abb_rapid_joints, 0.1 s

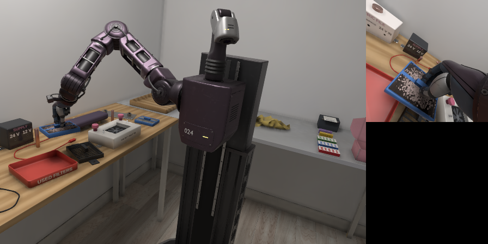R joints 8 126 -40 122 -106 68 -50, 266 -519 148, 0 1 -100, -20 -98 0, 7, tips 13 29 105, 21 48 106, 5 49 106, -9 35 47, -18 35 43. Torso joints 613. Base. Camera 833 344 543, -82 -47 -34, -52 84 11
MoveAbsJ [7.8,126.0,-40.2,122.2,-105.9,68.2,-49.6], vmax, fine, tool0;
g_MoveTo 6.8;
Set_thumb [12.7,29.1,104.7];
Set_index [21.1,48.2,106.0];
Set_middle [5.0,48.8,105.6];
Set_ring [-8.8,35.2,47.3];
Set_little [-18.3,34.7,43.1];
Set_torso [612.9];
Set_base [0.0,0.0,0.0];

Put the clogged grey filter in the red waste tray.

MoveAbsJ [8.0,126.1,-40.4,122.3,-106.0,68.1,-49.6], vmax, fine, tool0;
g_MoveTo 0.0;
Set_thumb [14.9,47.7,98.0];
Set_index [18.4,37.6,102.1];
Set_middle [4.5,39.7,101.5];
Set_ring [-9.0,35.3,47.2];
Set_little [-17.9,34.8,43.0];
Set_base [16.4,-1.3,4.9];
